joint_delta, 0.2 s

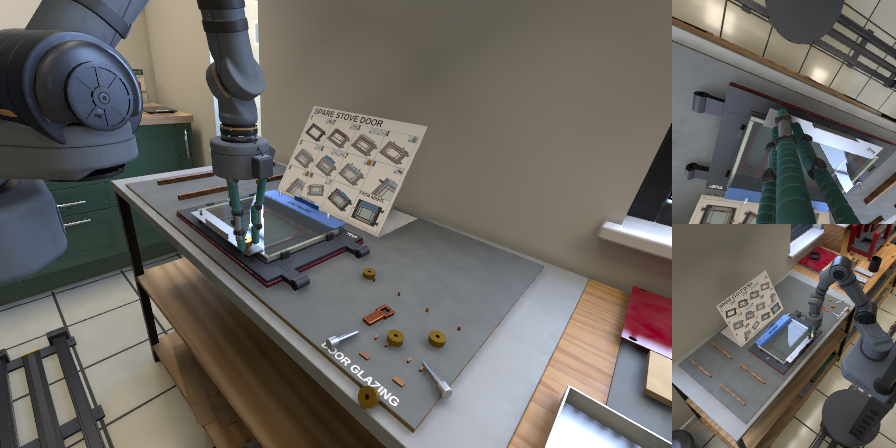R joints 36 -56 30 137 -3 15 131, 432 0 64, 0 0 -100, -91 42 0, 23. Torso joints 788. Base. Camera 123 -526 385, 67 61 -43, 69 -72 7

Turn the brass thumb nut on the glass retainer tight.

R474534495515499488758491 B500500500
